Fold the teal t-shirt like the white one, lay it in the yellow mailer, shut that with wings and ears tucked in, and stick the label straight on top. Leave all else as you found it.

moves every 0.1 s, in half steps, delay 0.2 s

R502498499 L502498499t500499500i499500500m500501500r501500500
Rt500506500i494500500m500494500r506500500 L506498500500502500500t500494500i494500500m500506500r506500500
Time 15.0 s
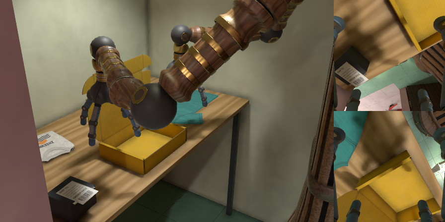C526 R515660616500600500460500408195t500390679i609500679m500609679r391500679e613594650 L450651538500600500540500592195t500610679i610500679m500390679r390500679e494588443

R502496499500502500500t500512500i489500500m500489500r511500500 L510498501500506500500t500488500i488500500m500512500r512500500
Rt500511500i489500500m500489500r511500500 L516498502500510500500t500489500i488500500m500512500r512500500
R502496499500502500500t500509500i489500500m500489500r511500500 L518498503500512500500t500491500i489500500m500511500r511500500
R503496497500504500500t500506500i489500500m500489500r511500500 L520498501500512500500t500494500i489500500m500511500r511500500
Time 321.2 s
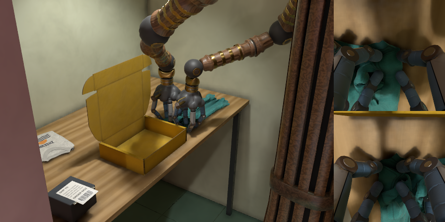C526 R524700631493600505481494598044t500469679i532500679m500532679r468500679e625596647 L501700651502600499402502481043t500531678i532500679m501469679r468500679e491573563

Li501500501m498497502
R501500498t500503499i496500499m500496499r506500498 Li499500500m499500500r501500500
Rt500510496i485500494m500485494r516500493 Lt500492497i487500495m499513495r512500495
R501502498t500517492i475500488m500475488r526500487 Lt500484493i476500488m499524488r524500488
Rt500516492i476500487m500476487r524500487 Lt500480490i471500484m500529484r528500484
Rt500508496i488500494m500489494r512500494 Lt500487494i482500490m500519490r518500490
Rt500499502i500501501m499500501r501501501 Lt500497500i494500498m500506498r505499498
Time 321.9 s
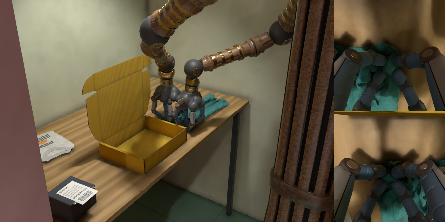C526 R524700631493600505481494598015t500481673i515500672m500515672r486500671e625596647 L501701651502600499402502481018t500521674i517500672m500484672r483500672e492574564

R501500496t500496503i504501503m499504503r497501503 L502500494t500502502i499499501m500501501r500498501
R499502498t500495503i506501504m499505504r495501504 L501504496t500504503i502499503m500498503r497498503
R499502498t500496503i506501504m500506504r494500504 L501504496t500504503i504499503m500496503r496498504
Rt500496502i506500503m500506503r494500503 L501504496t500505503i505500503m500495503r495499504
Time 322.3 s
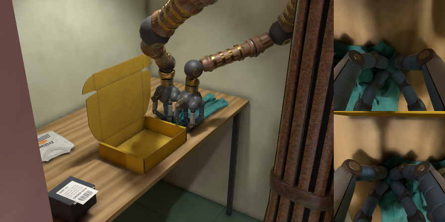C526 R524701631493600505481494598017t500480675i516500673m500517673r485500673e625596647 L501702651502600499402501481014t500518674i516500673m500485673r484501673e492574564

R501502498t500497502i505500503m500505503r495500503 Lm500495503r495499503
Rm500504502r496500502 Li504500503m500494504r495499503
R501502498i503500502 Lt500504503i505500503m500494504r494499503
Rm500503502r497500502 Lm500494504
Rt500498502i502500501m500504502r496500502
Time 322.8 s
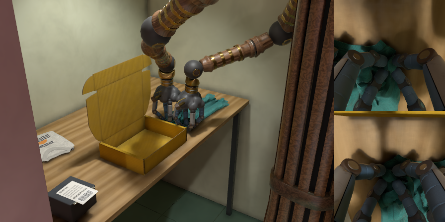C526 R524701631493600505481494598025t500477677i523500678m500522677r479500676e625596647 L501701651501600499402501481019t500521676i519500676m500483675r480500676e492574564

R501504498 L502504494
Lt500504502i505500503m500494504r495500503
Rt500497502i502500501m500504502r496500502 Li505500502m500493503
R500502500t500499501i499500500m500501501r499500501 Lt500503502i505500503m500493504r496500503
Rt500503499i493500497m500495498r504500498 Lt500503502i505500503m499491504r495500503
R501504498t500507497i487500494m500490495r510500495 L501504496i506500503m499491504
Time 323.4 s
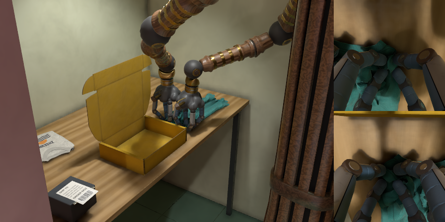C526 R524701631493600504481494598025t500477678i524500678m500522677r478500677e625596647 L501701651501600499402501481021t500522677i521500677m501482676r479500677e492574564

Rt500506497i489500495m500491496r509500496 Lt500504502i506500503m499490504r494500503
Rt500509495i486500492m500486493r514500493 L502504494t500499500i499500500m499499501r500499500
Rt500513492i481500488m500481488r519500488 Lt500491496i488500494m499511495r511500494
Ri483501490m500483490r517500490 Lt500484491i478500487m499521488r522500487
